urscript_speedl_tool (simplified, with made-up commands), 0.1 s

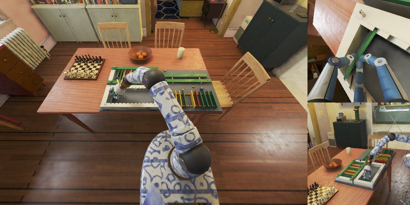R -331 732 539, -66 75 0, 75 66 -3, 3, tips 0 -12 146, 7 5 145, -4 5 145. Base. Head 0 57. Camera 783, 0 84 54, 100 0 0

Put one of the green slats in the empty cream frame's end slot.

speedl(in_tool([0.000, 0.000, 0.000, 0.00, 0.00, 0.00]), a=5)
rq_move(249)
set_thumb([0.000, -0.011, -0.004])
set_index([0.000, 0.000, 0.000])
set_middle([0.000, 0.000, 0.000])
set_base([0.000, 0.000, 0.00])
set_head([0.00, 0.00])
